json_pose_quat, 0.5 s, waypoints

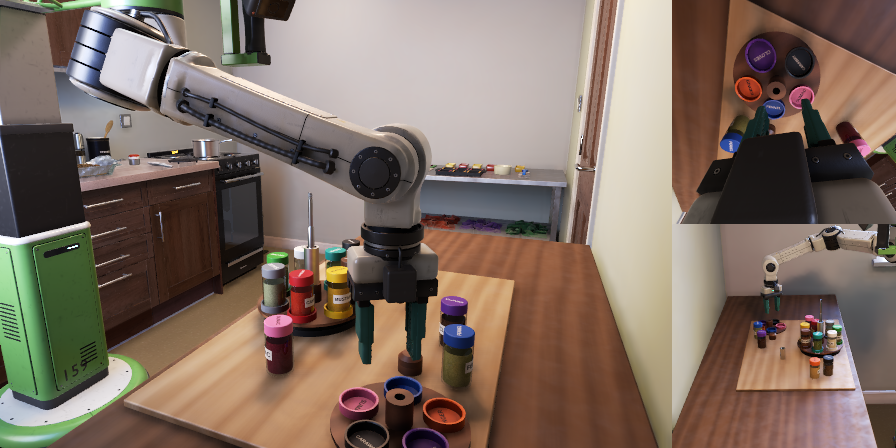R 878 -213 113, 0 1 -100, -86 -52 0, 48. Base. Camera 1017 -684 386, -39 89 -24, 92 40 -1
{"arm": {"position": [0.878, -0.213, 0.113], "rotation": [0.004, -0.871, 0.491, 0.004], "gripper": 0.048}, "base": [0.000, 0.000, 0.000]}

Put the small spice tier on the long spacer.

{"arm": {"position": [0.893, -0.217, 0.082], "rotation": [0.000, -0.883, 0.470, 0.000]}}
